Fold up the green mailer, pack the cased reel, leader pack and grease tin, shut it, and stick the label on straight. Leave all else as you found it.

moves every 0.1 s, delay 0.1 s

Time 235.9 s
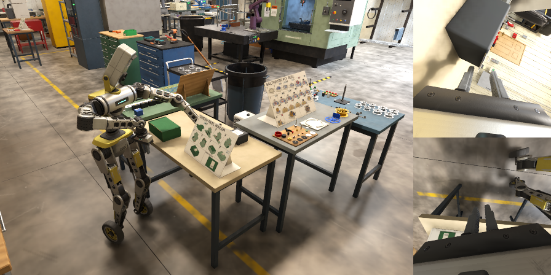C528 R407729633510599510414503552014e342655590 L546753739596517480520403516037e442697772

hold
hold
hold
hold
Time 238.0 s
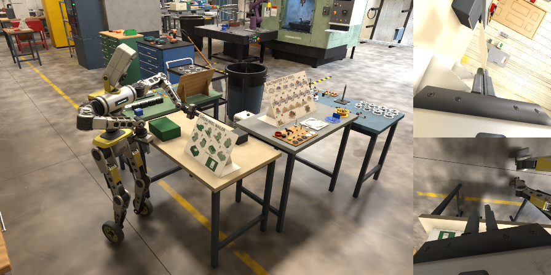C528 R406728633510599510414504552014e342655590 L493722752583517447525403508000e407670822

hold
hold
B499500503
B498500510
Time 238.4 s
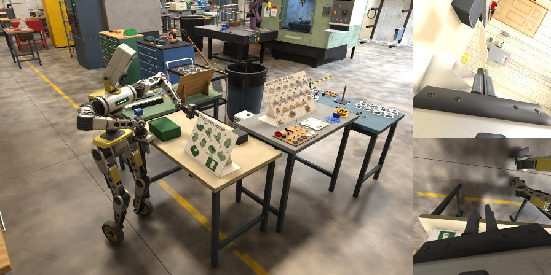C528 R407728633510599510414503552014e342655590 L493722752583517446525403508000e406670822

B496500519
B494500528
R500500501 L499500502 B492500537
B490500545
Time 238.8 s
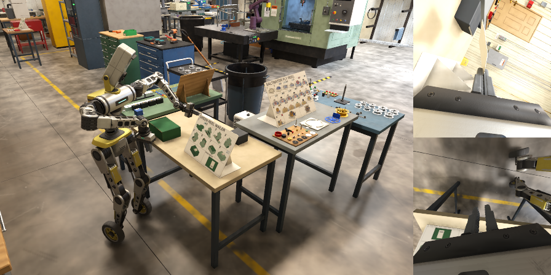C528 R410729638509599511411503546014e347655591 L488722763586517452524403509000e399670826

B489499552
L500500501 B487499558
R500500500 B486499564
B485499570
